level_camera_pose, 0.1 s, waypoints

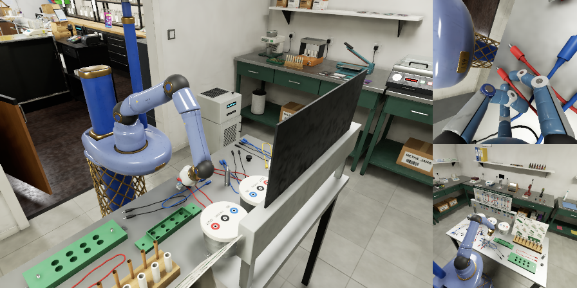R -142 770 964, -43 68 60, 41 73 -55, 26, tips 0 29 102, 15 8 147, -15 9 146. Base. Camera 794, 1 51 86, 100 -2 0
R464693491457568560541573445026t500500500i500500500m500500500 B500500500

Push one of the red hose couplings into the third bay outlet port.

R464693491458568560540573445026
